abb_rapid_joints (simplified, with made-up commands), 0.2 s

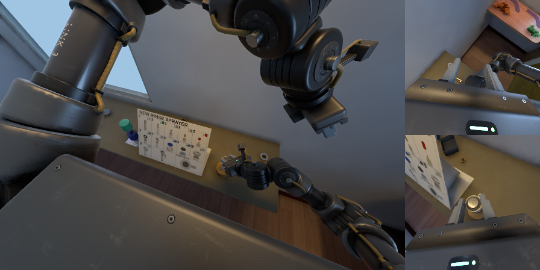R joints 36 23 -66 121 -48 -63 -96, 428 13 1010, 49 51 -71, 72 -69 0, 34. L joints 120 1 -88 115 -53 -10 -33, 414 -167 1361, 31 -64 -71, -90 -43 0, 54. Torso joints 918. Camera 119 25 1605, 55 20 -81, 34 -94 0
T_ROB_R: MoveAbsJ [35.9,22.6,-66.5,121.1,-47.9,-62.7,-95.8], v10, fine, tool0;
T_ROB_R: g_MoveTo 34.3;
T_ROB_L: MoveAbsJ [120.1,0.9,-87.7,114.9,-53.2,-9.5,-32.7], v10, fine, tool0;
T_ROB_L: g_MoveTo 54.4;
Set_torso [918.3];

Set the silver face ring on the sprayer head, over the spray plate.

T_ROB_R: MoveAbsJ [37.9,22.3,-66.2,123.5,-55.4,-63.3,-87.5], v60, fine, tool0;
T_ROB_R: g_MoveTo 72.3;
